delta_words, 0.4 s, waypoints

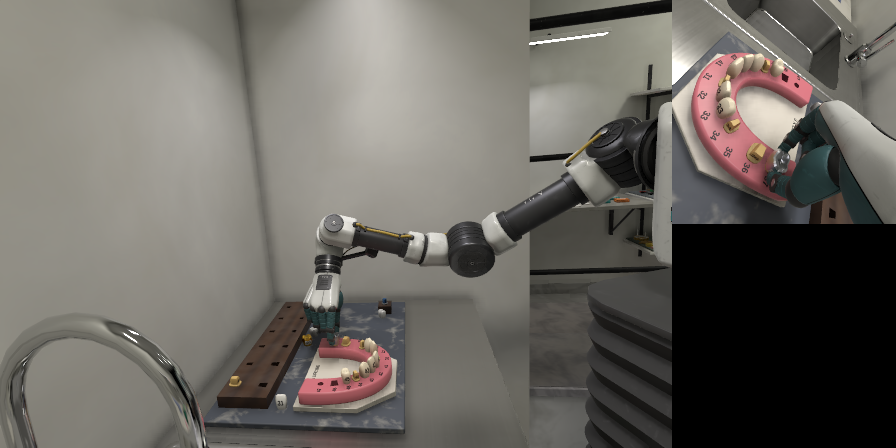R -44 415 826, 0 100 -1, -24 -1 -97, 11, tips 15 29 124, 15 64 125, 7 45 63, -10 42 56, -22 42 51. Base. Camera 486, -2 19 98, 100 9 0

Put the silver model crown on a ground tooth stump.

R down 1 tipaway 0 open 3t500497500i500503500m500500501r500500500l500500500 B500500500
